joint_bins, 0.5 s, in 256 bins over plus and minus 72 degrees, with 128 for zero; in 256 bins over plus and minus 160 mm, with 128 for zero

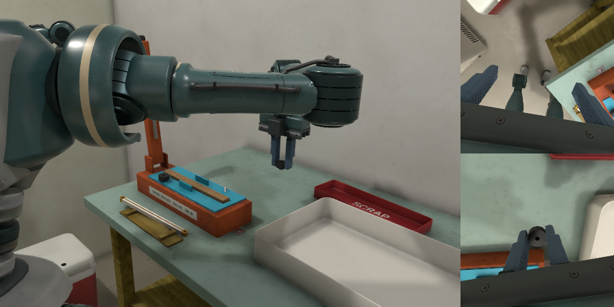R joints 45 89 -49 104 -92 86 -134, 371 -478 118, 1 1 -100, -52 -85 -1, 25. L joints 87 26 -77 93 88 -102 66, 473 87 192, 0 0 -100, 0 -100 0, 110. Torso joints 394. Base. Camera -517 -463 462, 93 11 -34, 12 -99 0

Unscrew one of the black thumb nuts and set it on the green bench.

119 122 121 117 121 113 137 26 128 128 128 128 128 128 128 255 128 128 128 128
